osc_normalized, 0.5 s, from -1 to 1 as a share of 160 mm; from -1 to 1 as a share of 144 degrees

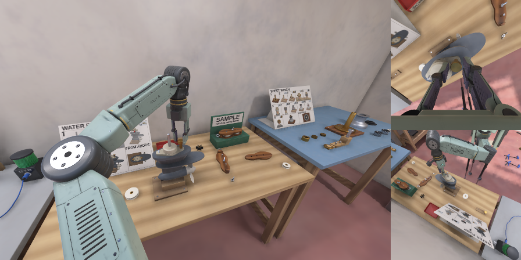R 762 -87 1047, 0 1 -100, -47 -89 0, 31. Base. Head -14 29. Camera 244 -22 1374, 85 -21 -49, -24 -97 0

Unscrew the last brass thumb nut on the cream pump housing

[-0.001, -0.001, -0.038, 0.000, 0.000, 0.000, 0.49, 0.000, 0.000, 0.000, 0.000, 0.000]
